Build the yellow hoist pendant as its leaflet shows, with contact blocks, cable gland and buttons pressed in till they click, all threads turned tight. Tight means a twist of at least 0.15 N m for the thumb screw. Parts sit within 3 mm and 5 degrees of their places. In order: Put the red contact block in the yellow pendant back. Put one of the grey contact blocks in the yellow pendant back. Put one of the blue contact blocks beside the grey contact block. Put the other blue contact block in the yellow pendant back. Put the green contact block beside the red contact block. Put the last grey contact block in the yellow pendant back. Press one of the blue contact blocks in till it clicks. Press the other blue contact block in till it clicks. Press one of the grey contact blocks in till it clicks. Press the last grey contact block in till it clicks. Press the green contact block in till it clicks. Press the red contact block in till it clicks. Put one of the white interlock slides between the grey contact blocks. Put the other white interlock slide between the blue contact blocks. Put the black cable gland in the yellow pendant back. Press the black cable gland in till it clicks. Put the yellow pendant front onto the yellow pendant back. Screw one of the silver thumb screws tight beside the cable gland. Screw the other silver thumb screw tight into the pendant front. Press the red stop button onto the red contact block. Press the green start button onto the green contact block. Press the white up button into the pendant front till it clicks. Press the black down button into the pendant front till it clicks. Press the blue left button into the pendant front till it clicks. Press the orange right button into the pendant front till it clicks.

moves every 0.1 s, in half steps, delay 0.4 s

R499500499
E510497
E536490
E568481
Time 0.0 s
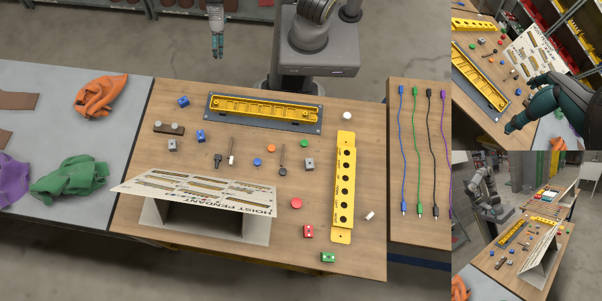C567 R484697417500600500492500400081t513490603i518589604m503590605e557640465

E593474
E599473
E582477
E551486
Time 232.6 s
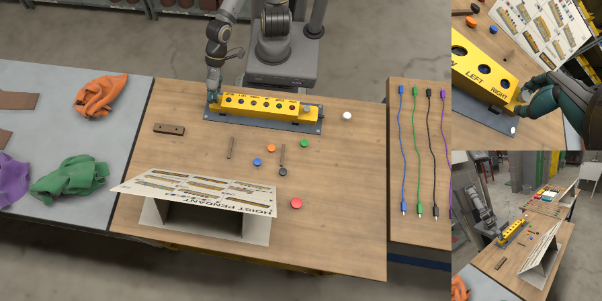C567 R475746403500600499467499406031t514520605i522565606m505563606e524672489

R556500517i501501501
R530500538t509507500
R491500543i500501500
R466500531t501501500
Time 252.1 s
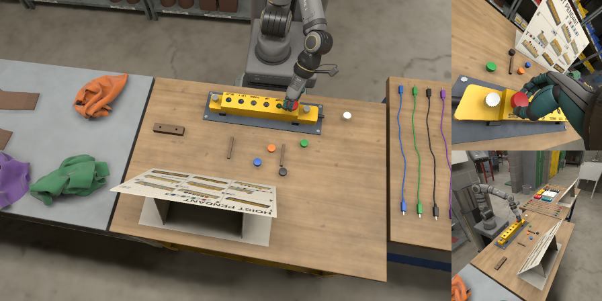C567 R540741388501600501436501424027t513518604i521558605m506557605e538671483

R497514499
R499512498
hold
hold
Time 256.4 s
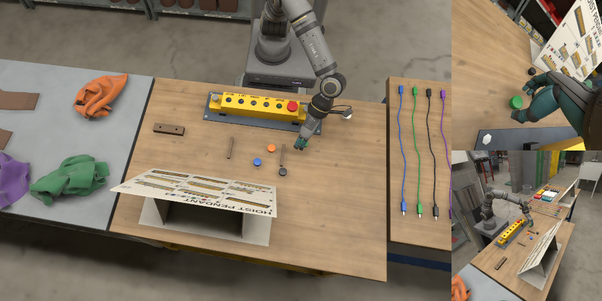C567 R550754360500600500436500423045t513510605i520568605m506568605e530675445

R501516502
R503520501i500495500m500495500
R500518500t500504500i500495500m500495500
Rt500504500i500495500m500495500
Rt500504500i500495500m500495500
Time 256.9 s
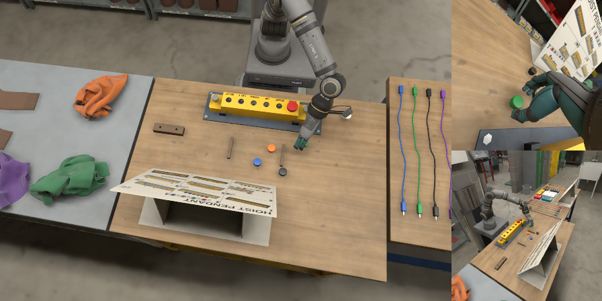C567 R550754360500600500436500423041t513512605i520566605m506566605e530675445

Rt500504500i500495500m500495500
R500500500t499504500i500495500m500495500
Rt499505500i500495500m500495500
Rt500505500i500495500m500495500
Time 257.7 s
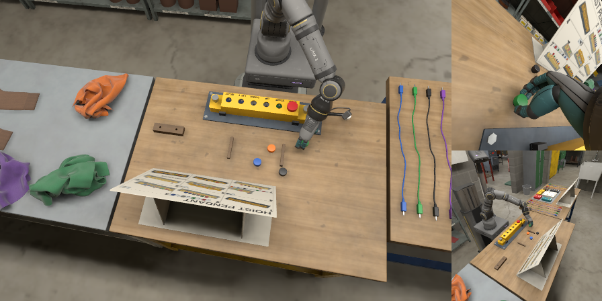C567 R551757360500600500436500423022t512520605i520555606m506555605e530676444

Rt502524491i498488496
Ri498487496m500488495
Rt502523492
hold
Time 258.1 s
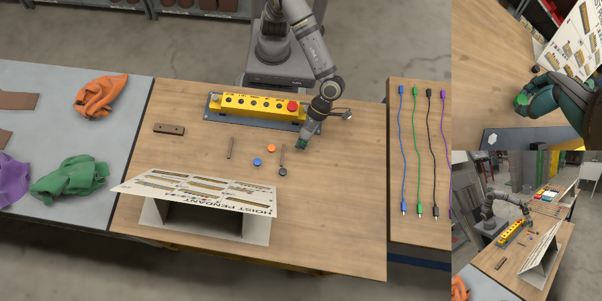C567 R551757360500600500436500423019t513522604i520554605m505554605e530676444

R498482501
R498452501
R492416507
R485382518
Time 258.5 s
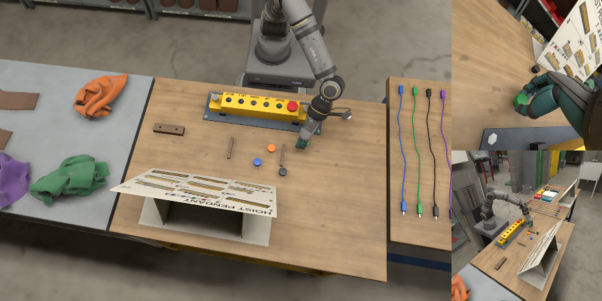C567 R551757360500600500436500423018t513523604i520554605m506554605e530676444

R468376543
R449388572499500498500
R430424598
R417460615
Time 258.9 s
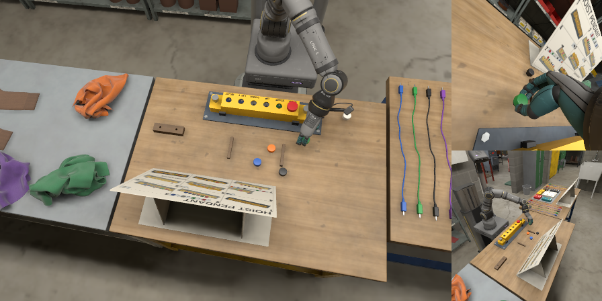C567 R550749361500600500436500423018t513523604i520554605m506554605e530675447

R418500614
R427532601
R446552571
R469556540504500499500
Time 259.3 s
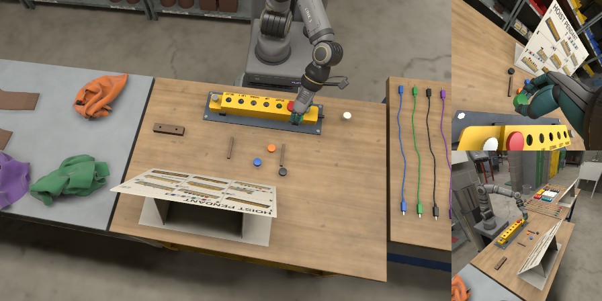C567 R542731373501600499436500423018t512523604i520554605m506554605e534670466

R486546515
hold
hold
hold
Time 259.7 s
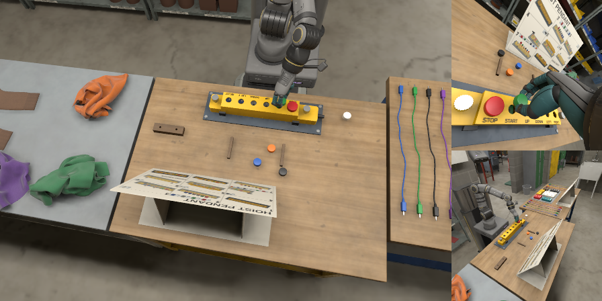C567 R531736389501600499436500423018t512523604i520554605m506554605e540672487

hold
hold
hold
hold
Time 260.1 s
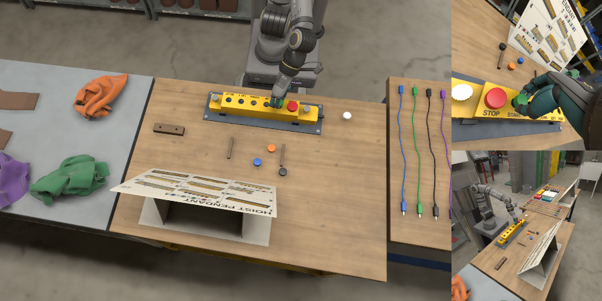C567 R530741390501600501436501423018t512523604i520554605m506554605e540673488

R499502498
R499504498
R499506498
R497508499
R497512499
R497516499
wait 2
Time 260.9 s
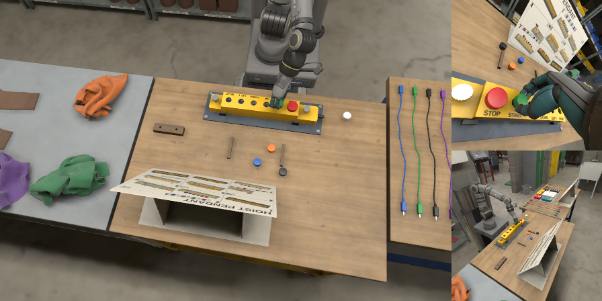C567 R530741390501600501436501423018t512523604i520554605m506554605e540672487

hold
hold
R499506498
R499512498
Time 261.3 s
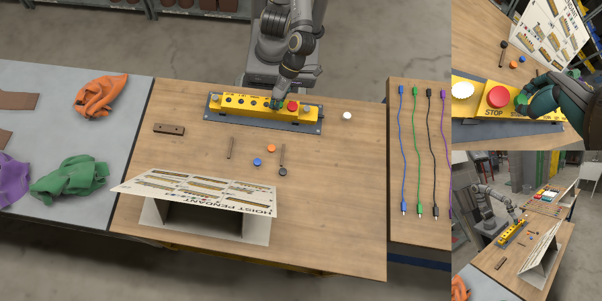C567 R530744390501600501436501423018t512523604i520554605m506554605e540672486

R497516499
hold
R498506501
R498500501t504524491i498489496
R498498501
hold
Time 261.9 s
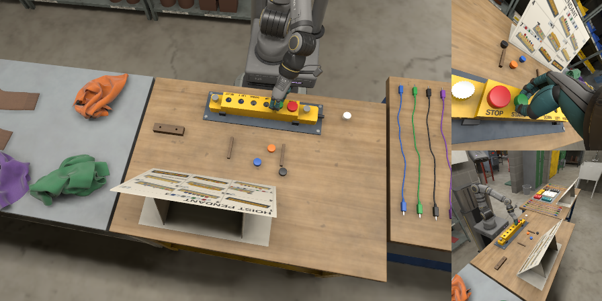C567 R530744390501600500436501423018t512523604i520553605m506554605e540672486

hold
hold
Rt502512497i499494498m499494498
Rt499500500i500499500m500499500
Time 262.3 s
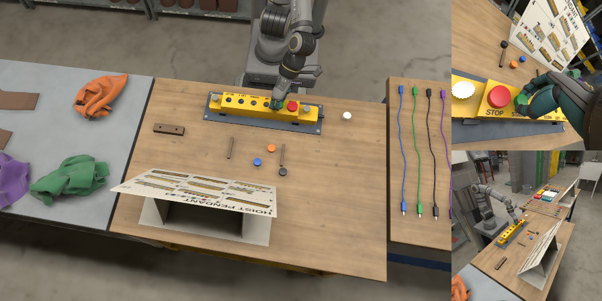C567 R530744390501600500436501423018t513523604i520554605m506554605e540672486

Rt500499500i500501500m500501500
Rt500498500i500502500m500502500
Ri500502500m500502500
Rt500498500i500503500m500503500
Rt500493500i500508500m500509500
Rt500490500i500511500m500512500
hold
Rt500495500
hold
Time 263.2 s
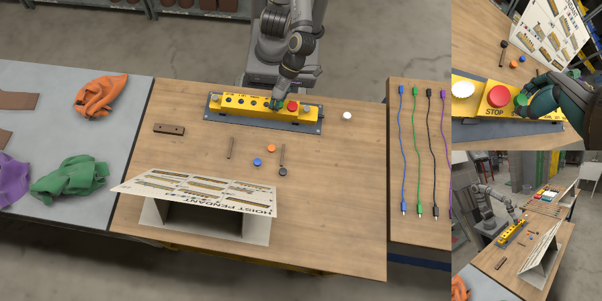C567 R530744390501600501436501423024t513520604i520557605m506557605e540672486

hold
R501484497
R509458497
R539442495500496500500
